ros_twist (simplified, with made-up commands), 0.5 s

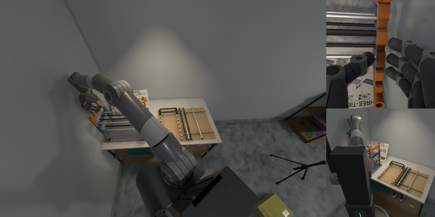R 780 244 375, 4 7 -100, 53 85 9, 21, tips 0 -23 176, 30 21 178, 0 21 178, -30 22 179. Base. Head -35 50. Camera 4 113 1060, 52 -36 -77, -57 -82 0

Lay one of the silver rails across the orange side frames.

twist: {linear: {x: -0.040, y: -0.075, z: 0.130}, angular: {x: 0.00, y: 0.00, z: 0.00}}
gripper: {position: 0.018}
thumb: {thumb_x: 0.000, thumb_y: 0.004, thumb_z: 0.000}
index: {index_x: 0.000, index_y: 0.000, index_z: 0.000}
middle: {middle_x: 0.000, middle_y: 0.000, middle_z: 0.000}
ring: {ring_x: 0.000, ring_y: -0.004, ring_z: 0.000}
cmd_vel: {linear: {x: 0.000, y: 0.000}, angular: {z: 0.000}}
head: {pan: 0.00, tilt: 0.00}
